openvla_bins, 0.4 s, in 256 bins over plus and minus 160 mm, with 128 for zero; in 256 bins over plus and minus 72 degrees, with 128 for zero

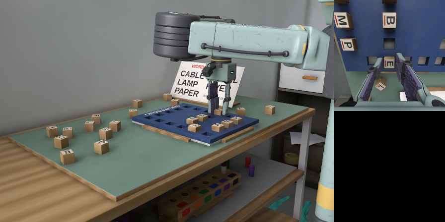R 171 -10 1097, 0 97 26, -72 -18 67, 33. Base. Camera 335, -1 -96 -27

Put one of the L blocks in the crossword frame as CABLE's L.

132 113 126 129 133 129 85 128 128 128
